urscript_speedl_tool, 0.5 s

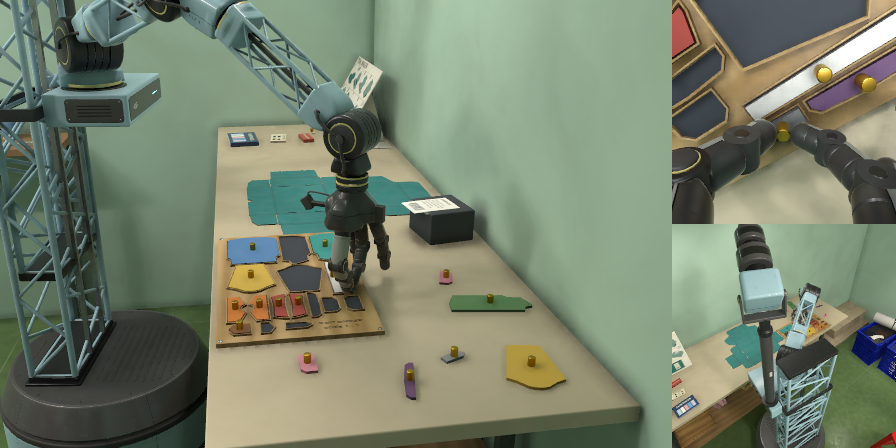R 28 552 1164, 0 100 0, 45 0 89, 10, tips 0 -18 176, 30 97 176, 0 15 178, -30 95 176. Base. Camera 582, 0 36 93, 100 0 0

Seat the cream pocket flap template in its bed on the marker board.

speedl(in_tool([0.000, 0.000, -0.002, 0.00, 0.00, 0.00]), a=5)
rq_move(205)
set_thumb([0.000, -0.021, 0.000])
set_index([0.000, 0.044, -0.029])
set_middle([0.000, 0.022, 0.000])
set_ring([0.000, 0.037, -0.021])
set_base([0.000, 0.000, 0.000])
